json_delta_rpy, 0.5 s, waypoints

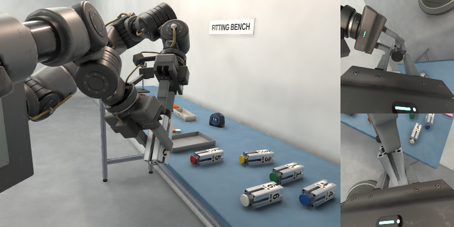R 467 202 194, 33 52 -79, 95 -17 28, 40. L 459 254 256, 11 -63 -77, -2 77 -64, 38. Camera 692 -336 419, -34 91 -26, 94 35 2

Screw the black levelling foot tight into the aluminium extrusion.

{"right": {"position": {"x": 0.5, "y": 0.0, "z": 0.5}, "rotation": {"roll": 0.1, "pitch": 0.1, "yaw": -0.1}, "grip": 0.27}, "left": {"position": {"x": 0.2, "y": -0.5, "z": -0.1}, "rotation": {"roll": 0.6, "pitch": -1.3, "yaw": -1.5}, "grip": 0.24}}
